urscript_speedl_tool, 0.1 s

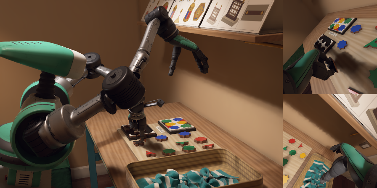R 145 248 1384, 0 100 0, 98 0 21, 96, tips 15 -12 123, 21 106 124, 4 106 125, -13 107 122, -28 104 102. L -32 571 1643, 0 100 0, -2 0 -100, 4, tips 15 -32 124, 16 -59 125, 7 -43 66, -10 -41 58, -21 -40 53. Base. Camera 636, -1 23 97, 100 6 0

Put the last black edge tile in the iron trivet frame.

speedl(in_tool([0.000, 0.000, 0.000, 0.00, 0.00, 0.00]), a=5) # right
rq_move(0) # right
set_thumb([0.000, 0.000, 0.000]) # right
set_index([0.000, 0.000, 0.000]) # right
set_middle([0.000, 0.000, 0.000]) # right
set_ring([0.000, 0.000, 0.000]) # right
set_little([0.000, 0.000, 0.000]) # right
speedl(in_tool([0.032, -0.224, -0.010, -0.01, 0.00, -0.31]), a=5) # left
rq_move(255) # left
set_thumb([0.000, 0.000, 0.000]) # left
set_index([0.000, 0.000, 0.000]) # left
set_middle([0.001, -0.006, -0.014]) # left
set_ring([-0.004, -0.008, -0.010]) # left
set_little([0.000, 0.000, 0.000]) # left
set_base([0.000, 0.000, 0.00])
